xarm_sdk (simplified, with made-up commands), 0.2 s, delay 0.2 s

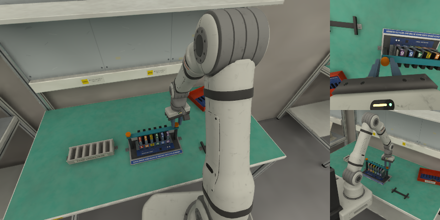R 489 62 151, 0 0 -100, -37 93 0, 28. Base. Camera 4 146 775, 68 -4 -73, -5 -100 0
arm.set_servo_cartesian([489.1, 62.2, 151.2, -180.0, 0.0, -158.4])
arm.set_gripper_position(217)
base.move(0.0, 0.0, 0.0)

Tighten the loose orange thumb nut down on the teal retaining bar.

arm.set_servo_cartesian([489.0, 62.2, 152.7, -180.2, -0.5, -146.9])
arm.set_gripper_position(292)
base.move(-0.2, 0.0, 0.0)
